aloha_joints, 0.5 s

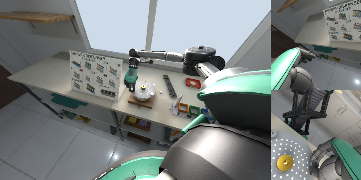R joints 82 49 -93 70 121 -92 -114, 456 -267 110, 0 -1 -100, -69 73 -1, 13, tips 15 34 124, 24 60 125, 7 65 125, -10 41 64, -21 39 58. L joints 91 66 -54 132 80 -100 60, 380 196 391, 0 0 -100, -100 0 0, 96, tips 15 12 123, 21 -106 124, 4 -106 125, -13 -107 122, -28 -104 102. Torso joints 355. Base. Head -32 45. Camera 83 -43 553, 58 -37 -73, -53 -85 2
[1.588, 1.157, -0.944, 2.308, 1.390, -1.744, 1.055, 1.00, 0.015, 0.012, 0.123, 0.021, -0.106, 0.124, 0.004, -0.106, 0.125, -0.013, -0.107, 0.122, -0.028, -0.104, 0.102, 1.423, 0.854, -1.624, 1.229, 2.103, -1.613, -1.998, 0.14, 0.015, 0.034, 0.124, 0.024, 0.060, 0.125, 0.007, 0.065, 0.125, -0.010, 0.041, 0.064, -0.021, 0.039, 0.058, 0.355, 0.000, 0.000, 0.000, -0.557, 0.785]

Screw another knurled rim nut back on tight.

[1.588, 1.155, -0.944, 2.308, 1.390, -1.744, 1.055, 1.00, 0.015, 0.012, 0.123, 0.021, -0.106, 0.124, 0.004, -0.106, 0.125, -0.013, -0.107, 0.122, -0.028, -0.104, 0.102, 1.396, 1.059, -1.609, 1.450, 2.147, -1.262, -1.533, 0.00, 0.016, 0.048, 0.120, 0.023, 0.053, 0.123, 0.005, 0.057, 0.123, -0.010, 0.040, 0.058, -0.021, 0.040, 0.055, 0.355, 0.000, 0.000, 0.000, -0.557, 0.784]
